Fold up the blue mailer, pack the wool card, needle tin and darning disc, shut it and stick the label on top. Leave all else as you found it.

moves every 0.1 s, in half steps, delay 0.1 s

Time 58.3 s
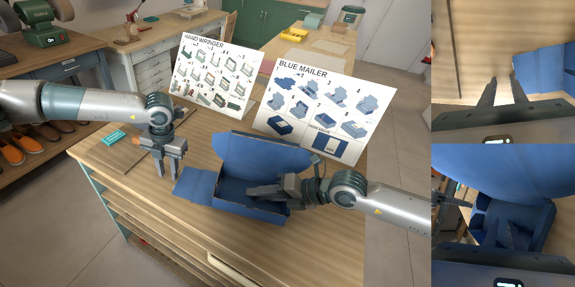C543 R537636338436568536572569499024e644574260 L471640356500600500595500470036e392557331

L518504495
L518504495
L514502497
L508496497498500496500
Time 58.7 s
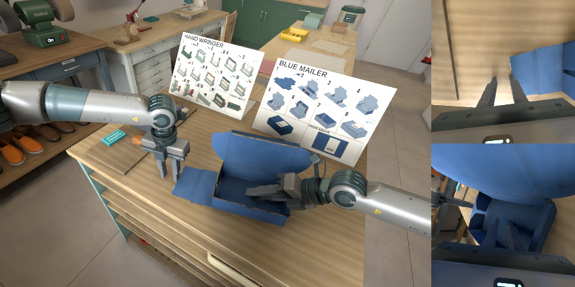C543 R537636338436568536572569499024e644574260 L473641356499600501595501469034e393557332

L508486497499500490500
L510476497508500477500
L516464495517496463500
L523452490522486452500
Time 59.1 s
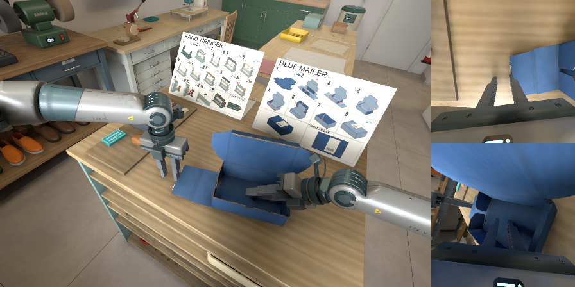C543 R537636338436568535572569499024e644574260 L473639356506600502595495469035e391557331

L531440486518476446500
L547428480508476447500e430504455
L562420477498482450500e454498469
L582420474492490454500
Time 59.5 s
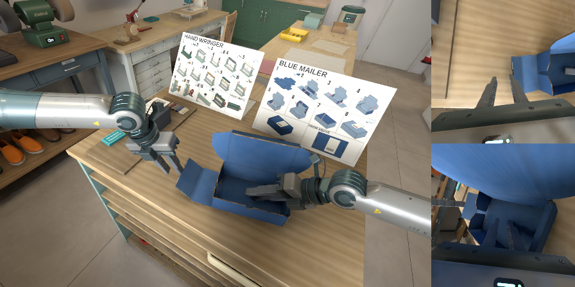C543 R537636338436568536572569499024e644574260 L478629354532594515593471479035e376558322

L596428471489494459500
L608440470489498467500
L614454467492500475500
L618474467e576502546
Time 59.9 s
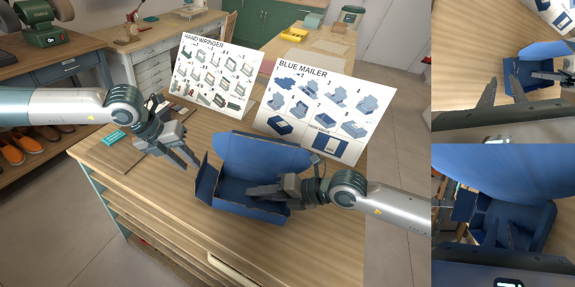C543 R537636338436568536572569499024e644574260 L494617349552585511585450485036e375558322

L604490472499504492500
L538500493508522497500
L461508519516538497500
L402526536514536499500
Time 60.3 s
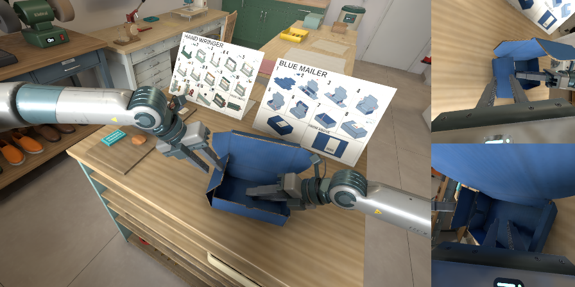C543 R537636338435567536572570499023e644574260 L508615346556582509582447479036e386559328

L383548537
L404570528504510498500e430530449
L439580517500504494500
L502546500499504484500
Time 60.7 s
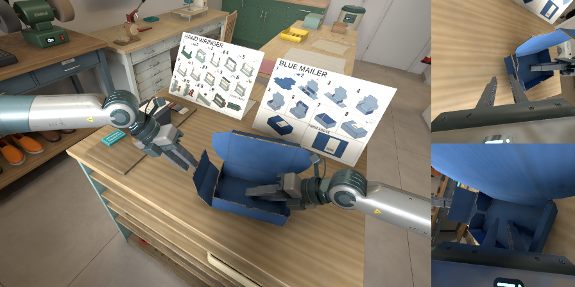C543 R537636338436568536572569499024e644574260 L491623351558581505577447465036e373563320

L555504488496506474500
L592476477498506474500
L604474472500504480500
L596484471507502491500
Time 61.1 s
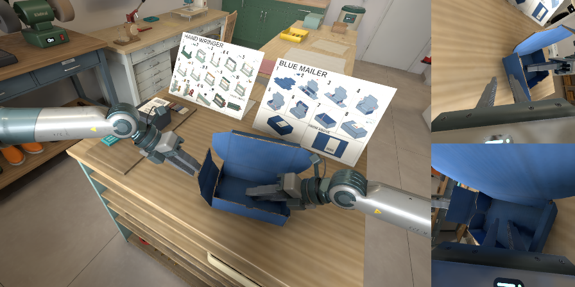C543 R537636338436568536572569499024e644574260 L499625350568573502569437464036e372568319

L578496472510500501500e557498538
L560504475511496513500
L547508480510492523500
L537514485510490531500
